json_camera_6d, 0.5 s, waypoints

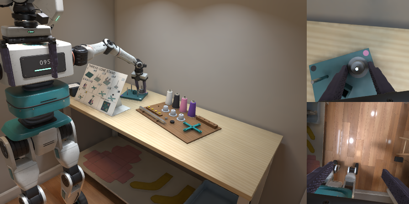R -397 -80 750, -6 92 39, -64 26 -72, 128. L -101 -101 1904, 7 77 64, 91 21 -36, 54. Base. Camera 701, 6 -92 -39
{"right": {"position": [-0.397, -0.080, 0.750], "rotation": [0.764, 0.295, -0.573, -0.642, 0.262, -0.721], "gripper": 0.128}, "left": {"position": [-0.101, -0.101, 1.904], "rotation": [0.409, -0.606, 0.683, 0.910, 0.211, -0.358], "gripper": 0.054}, "base": [0.000, 0.000, 0.000]}

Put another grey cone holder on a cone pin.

{"right": {"position": [-0.397, -0.080, 0.750], "rotation": [0.764, 0.295, -0.573, -0.642, 0.262, -0.721], "gripper": 0.128}, "left": {"position": [-0.088, -0.155, 1.866], "rotation": [0.431, -0.601, 0.673, 0.899, 0.219, -0.380], "gripper": 0.054}, "base": [0.000, 0.000, 0.000]}
